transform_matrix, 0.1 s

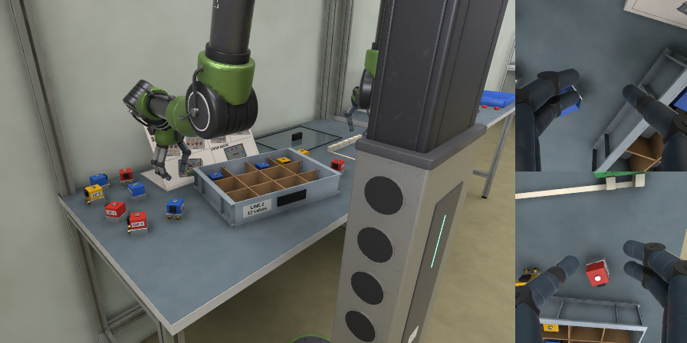R 288 -510 151, 0 0 -100, -100 0 0, 44, tips 0 -31 146, 12 30 147, -12 30 147. L 511 132 104, 0 0 -100, 16 -99 0, 42, tips 0 30 145, 12 -29 147, -12 -29 146. Base. Camera -319 583 512, 66 -63 -41, -69 -73 1
right matrix: 0.000 -1.000 -0.002 0.288 -1.000 0.000 0.000 -0.510 0.000 0.002 -1.000 0.151; gripper: 0.044; thumb: 0.000 -0.031 0.146; index: 0.012 0.030 0.147; middle: -0.012 0.030 0.147
left matrix: 0.988 0.155 -0.001 0.511 0.155 -0.988 -0.002 0.132 -0.001 0.002 -1.000 0.104; gripper: 0.042; thumb: 0.000 0.030 0.145; index: 0.012 -0.029 0.147; middle: -0.012 -0.029 0.146
base: 0.000 0.000 0.000

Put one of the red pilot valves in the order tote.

right gripper: 0.043; thumb: 0.000 -0.030 0.146; middle: -0.012 0.029 0.147
left matrix: 0.990 0.138 0.004 0.525 0.138 -0.990 0.005 0.211 0.004 -0.004 -1.000 0.103
